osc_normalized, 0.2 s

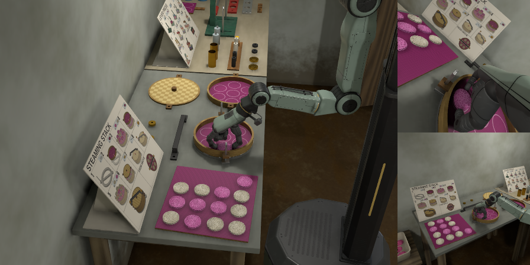R 482 174 26, 0 0 -100, 96 29 0, 36, tips 19 18 138, 20 94 138, 8 52 82, -14 50 72. Base. Camera 175 1644 1214, 22 -77 -60, -96 -27 0

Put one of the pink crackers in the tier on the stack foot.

[-0.002, 0.002, 0.100, 0.000, 0.000, 0.000, 0.30, -0.007, -0.019, 0.024, -0.006, 0.023, 0.029, 0.000, 0.002, 0.008, 0.003, -0.008, 0.020, 0.000, 0.000, 0.000]
